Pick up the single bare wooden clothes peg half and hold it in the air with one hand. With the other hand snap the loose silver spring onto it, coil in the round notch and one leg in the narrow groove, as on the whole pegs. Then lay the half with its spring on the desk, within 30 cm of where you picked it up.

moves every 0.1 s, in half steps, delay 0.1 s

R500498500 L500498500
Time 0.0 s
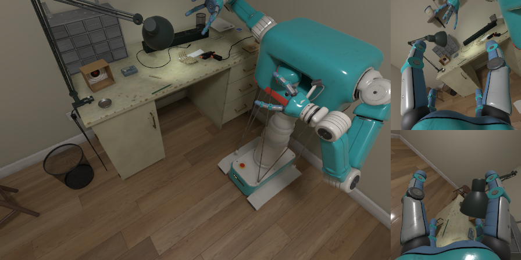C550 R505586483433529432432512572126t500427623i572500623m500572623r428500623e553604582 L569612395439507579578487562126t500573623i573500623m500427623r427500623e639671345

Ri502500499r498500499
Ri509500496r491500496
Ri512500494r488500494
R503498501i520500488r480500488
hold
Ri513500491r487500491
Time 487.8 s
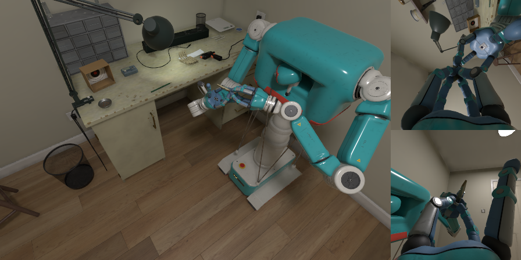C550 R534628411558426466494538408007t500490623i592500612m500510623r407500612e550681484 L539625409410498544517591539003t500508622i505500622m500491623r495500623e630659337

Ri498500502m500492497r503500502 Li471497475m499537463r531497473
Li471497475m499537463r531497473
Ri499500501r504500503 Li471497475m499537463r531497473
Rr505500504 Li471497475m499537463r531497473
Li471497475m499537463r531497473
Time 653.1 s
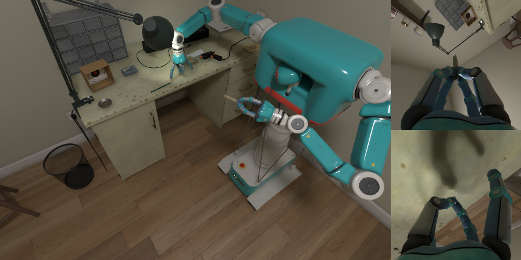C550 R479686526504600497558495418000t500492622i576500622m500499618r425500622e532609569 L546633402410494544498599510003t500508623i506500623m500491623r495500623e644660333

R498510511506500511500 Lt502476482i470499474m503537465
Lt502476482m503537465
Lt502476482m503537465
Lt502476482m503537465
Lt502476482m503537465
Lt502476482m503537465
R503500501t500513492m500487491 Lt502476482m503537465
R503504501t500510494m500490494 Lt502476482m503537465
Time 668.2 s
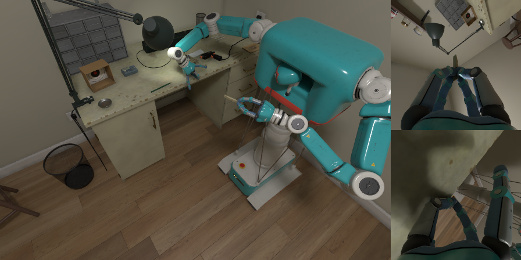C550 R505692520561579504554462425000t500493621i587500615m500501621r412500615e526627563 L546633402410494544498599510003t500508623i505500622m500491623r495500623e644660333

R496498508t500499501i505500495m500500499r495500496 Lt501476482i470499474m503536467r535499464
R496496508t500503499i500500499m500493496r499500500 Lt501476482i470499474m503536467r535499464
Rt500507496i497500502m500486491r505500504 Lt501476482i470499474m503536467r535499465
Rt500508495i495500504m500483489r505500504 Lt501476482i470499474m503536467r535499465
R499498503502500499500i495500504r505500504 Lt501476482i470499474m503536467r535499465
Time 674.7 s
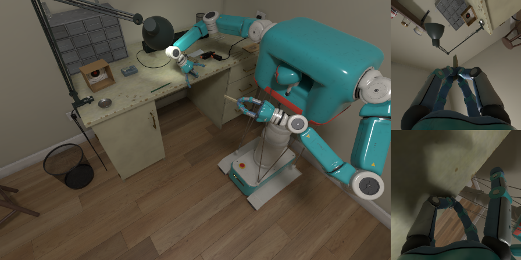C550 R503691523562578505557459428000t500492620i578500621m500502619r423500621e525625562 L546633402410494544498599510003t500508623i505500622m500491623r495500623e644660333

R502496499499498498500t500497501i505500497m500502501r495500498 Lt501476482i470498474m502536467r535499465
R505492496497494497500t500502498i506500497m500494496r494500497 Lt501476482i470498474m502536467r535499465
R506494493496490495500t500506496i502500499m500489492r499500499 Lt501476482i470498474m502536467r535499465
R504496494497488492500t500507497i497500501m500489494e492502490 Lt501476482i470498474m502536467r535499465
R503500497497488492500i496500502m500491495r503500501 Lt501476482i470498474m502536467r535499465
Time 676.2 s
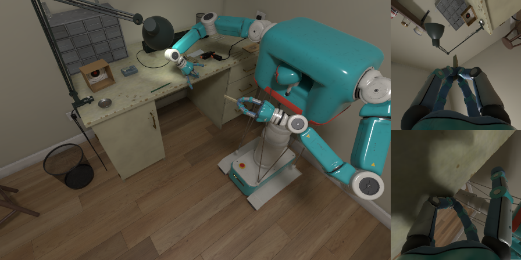C550 R504690522566574509562453437000t500492620i580500620m500502620r421500620e523626559 L546633402410494544498599510003t500508623i505500622m500491623r495500623e644660333

R498498505t500499500i503500498r496500498 Lt501476482i470498474m502536467r535499465
R496498506t500504498m500494497r494500497 Lt501476482i470498474m502536467r535499465
R496498506t500506497i502500499m500491494r498500499 Lt501476482i470498474m502536467r535499465
R498498505t500506497i498500501m500491494r503500501 Lt501476482i470498474m502536467r535499465
R498498505i496500502r505500502e497490499 Lt501476482i470498474m502536467r535499465
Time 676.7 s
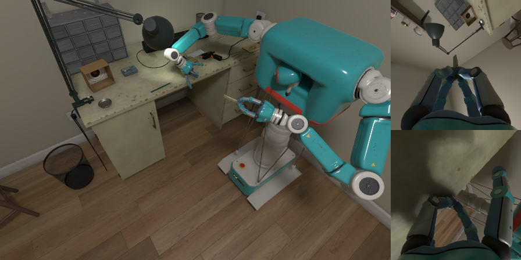C550 R503690523566574509562453437000t500492620i581500619m500501619r419500619e523626559 L546633402410494544498599510003t500508623i505500622m500491623r495500623e644660333

R498498505t500500499i494500503m500499500r506500503e495484498 Lt501476482i470498474m502536467r535499465
R498496505t500498501i498500501m500502502r501500501e495488498 Lt501476482i470498474m502536467r535499465
R498498507t500498501i503500498r496500499 Lt501476482i470498474m502536467r535499465
R498498505t500501499i507500496m500498498r493500496 Lt501476482i470498474m502536467r535499465
Rt500505497i504500498m500492494r496500498 Lt501476482i470498474m502536467r535498465
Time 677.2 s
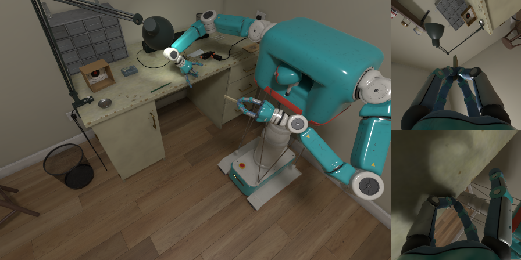C550 R502690524566574509562453437000t500491621i580500620m500503621r420500620e522623559 L546633402410494544498599510003t500508623i505500622m500491623r495500623e644660333

R499498503t500506496i499500500m500491493r501500500 Lt501476482i470498474m502536467r535498465
R501498502t500506497i496500502m500492495r504500502 Lt501476482i470498474m502536467r535498465
Rt500504498i494500503m500495497r506500503 Lt501476482i470498474m502536467r535498465
Rt500498502m500503502 Lt501476482i470498474m502536467r535498465
Rt500498501i501500500r499500500 Lt501476482i470498474m502536467r535498465
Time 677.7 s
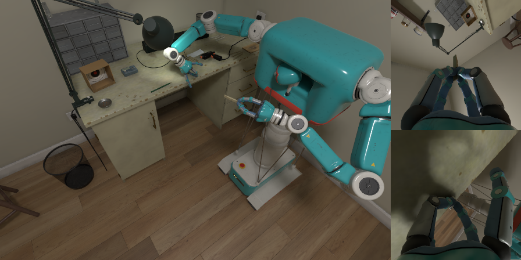C550 R502690525566574509562453437000t500492620i578500621m500501619r422500621e522623559 L546633402410494544498599510003t500508623i505500622m500491623r495500623e644660333

Ri506500497m500501501r494500497 Lt501476482i470498474m502536467r535498465
Rt500503498m500494496 Lt501476482i470498474m502536467r535498465
Rt500506497i502500499m500490494r499500499 Lt501476482i470498474m502536467r535498465
Rt500507497i497500501m500490494r503500501 Lt501476482i470498474m502536467r535498465
Rt500506497i495500502m500492495r505500502 Lt501476482i470498474m502536467r535498465
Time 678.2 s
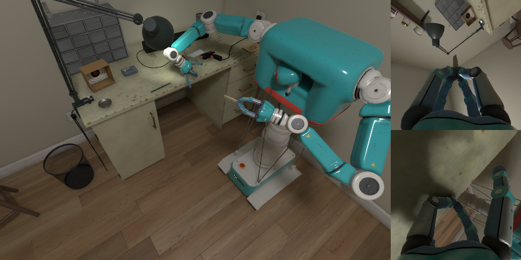C550 R502690525566574510562453437000t500492620i581500619m500501620r420500619e522623559 L546633402410494544498599510003t500508623i505500622m500491623r495500623e644660333

Rt500500501i494500503m500499500r506500503 Lt501476482i470498474m502536467r535498465
Rt500498501i499500500m500502501r501500501 Lt501476482i470498474m502536467r535498465
Ri504500498r496500498 Lt501476482i470498474m502536467r535498465
Rt500501499i507500496m500498498r492500496 Lt501476482i470498474m502536467r535498465
Rt500505497i505500498m500491494r495500498 Lt501476482i470498474m502536467r535498465
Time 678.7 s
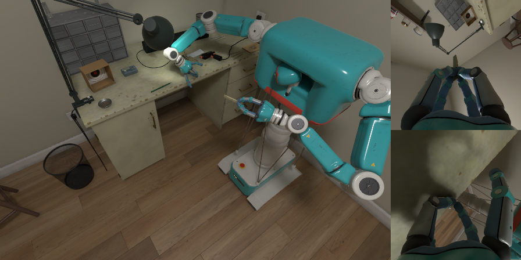C550 R502690525566574510562453437000t500491621i580500619m500503621r420500619e522623559 L546633402410494544498599510003t500508623i505500622m500491623r495500623e644660333

Rt500506497i500500501m500490494r501500500 Lt501476482i470498474m502536467r535498465
Ri496500502r504500502 Lt501476482i470498474m502536467r535498465
Rt500503498i494500503m500495497r505500502 Lt501476482i470498474m502536467r535498465
Rt500498501i497500502m500502501r504500502 Lt501476482i470498474m502536467r535498465
Ri502500499r499500500 Lt501476482i470498474m502536467r535498465
Rt500499500i505500497m500501500r495500498 Lt501476482i470498474m502536467r535498465
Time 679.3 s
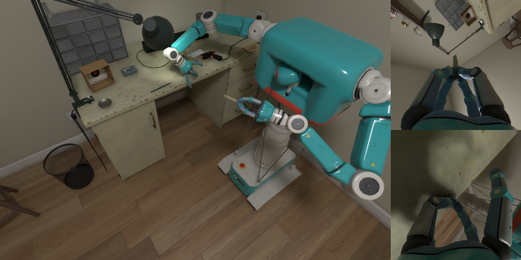C550 R502690525566574509562453437000t500491621i578500621m500502620r422500621e522623559 L546633402410494544498599510003t500508623i505500622m500491623r495500623e644660333

Rt500503498m500494496 Lt501476482i470498474m502536467r535498465
Rt500506497i501500499m500490494r499500499 Lt501476482i470498474m502536467r535498465
R502500499t500506497i497500502 Lt501476482i470498474m502536467r535498465
Ri495500503m500492495r502500501 Lt501476482i470498474m502536467r535498465
Rt500499501i494500503m500501501r506500503 Lt501476482i470498474m502536467r535498465
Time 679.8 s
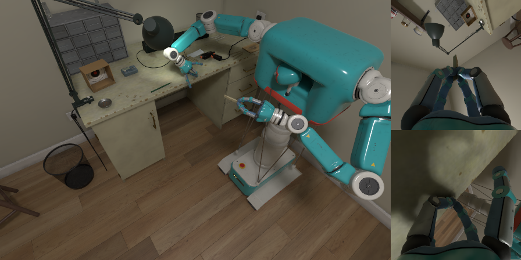C550 R502691524566574510562453437000t500492620i581500619m500501619r419500619e522623559 L546633402410494544498599510003t500508623i505500622m500491623r495500623e644660333

Rt500498501i499500500m500502501r502500501 Lt501476482i470498474m502536467r535498465
Rt500497501i504500498m500502501r498500499 Lt501476482i470498474m502536467r535498465
Rt500501499i507500496m500496497r494500497 Lt501476482i470498474m502536467r535498465
Rt500505497i503500498m500490494r497500499 Lt501476482i470498474m502536468r535498465
Ri498500501r502500501 Lt501476482i470498474m502536468r535498465
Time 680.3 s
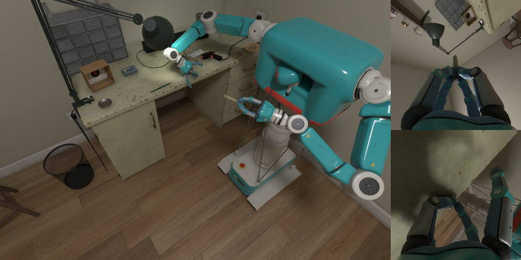C550 R502691524566574510562453437000t500492620i581500619m500503620r418500619e522623559 L546633402410494544498599510003t500508623i505500622m500491623r495500623e644660333

Ri496500502r503500501 Lt501476482i470498474m502536467r535498465
R502500499t500501499i495500503m500497498r504500502 Lt501476482i470498474m502536467r535498465
Rt500497501i497500501m500503501 Lt501476481i470498474m502536467r535498464
Ri502500499r498500499 Lt501476482i470498474m502536468r535498465
Rt500499500i506500497m500499499r495500497 Lt501476482i470498474m502536467r535498465
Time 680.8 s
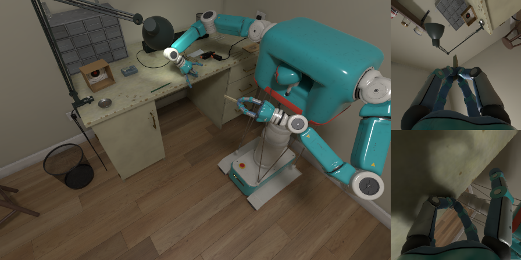C550 R502691524566574510562453437000t500492620i577500621m500503620r421500621e522624559 L546633402410494544498599510003t500508623i505500622m500491623r495500623e644660333

Rt500503498i505500498m500492495r496500498 Lt501476482i470498474m502536467r535498465
Rt500505498i501500500m500490494r501500500 Lt501476482i470498474m502536467r535498465
Ri496500502r504500502 Lt501476482i470498474m502536467r535498465
Rt500504498i496500502 Lt501476482i470498474m502536467r535498465
Rt500497502i495500502m500502502r506500503 Lt501476482i470498474m502536467r535498465
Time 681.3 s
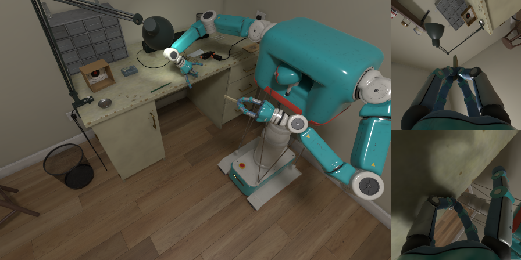C550 R502691524566574510562453437000t500493619i580500620m500502619r420500620e522624559 L546633402410494544498599510003t500508623i505500622m500491623r495500623e644660333

Rt500496502i500500499r499500500 Lt501476482i470498474m502536467r535498465
R499498503i504500498m500502501r496500498 Lt501476482i470498474m502536467r535498465
R498498505t500499500i507500496m500497497r493500496 Lt501476482i470498474m502536467r535498465
R498500505t500503498i504500498m500491494r497500498 Lt501476482i470498474m502536467r535498465
R498500505t500504498i499500501m500490494r501500501 Lt501476482i470498474m502536467r535498465
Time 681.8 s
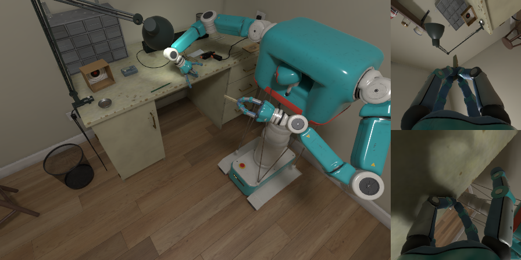C550 R502691525566574509562453437000t500492620i582500618m500503620r418500619e522624559 L546633402410494544498599510003t500508623i505500622m500491623r495500623e644660333

R500498504i496500502r504500502 Lt501476482i470498474m502536467r535498465
R498498505t500502499i495500503m500494496r506500503 Lt501476482i470498474m502536467r535498465
R498498507t500497502i494500503m500502501r504500502 Lt501476482i470498474m502536467r535498465
R498498507t500496502i501500500m500503501r500500499 Lt501476482i470498474m502536467r535498465
R496498508502500499500t500497501i505500497m500501500r496500498 Lt501476482i470498474m502536467r535498465
